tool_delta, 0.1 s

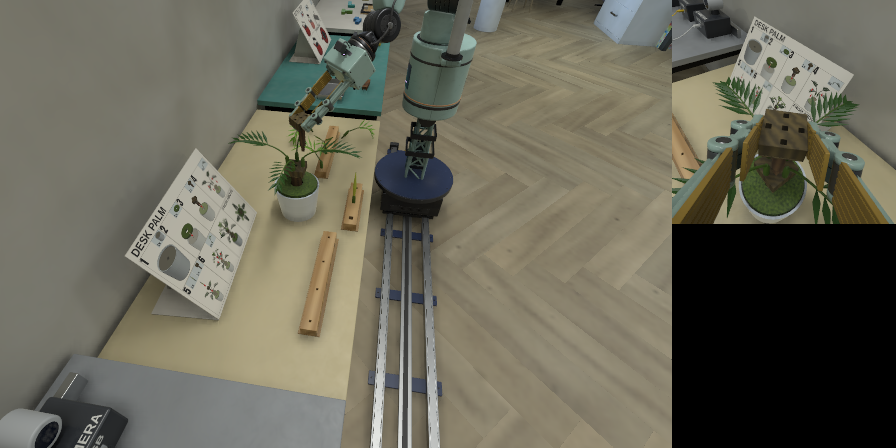R -85 509 912, -65 59 -48, -59 -1 80, 51. Base. Camera 1583, 1 72 69, 100 -2 0

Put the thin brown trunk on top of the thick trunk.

R502499530500502500490 B500500500
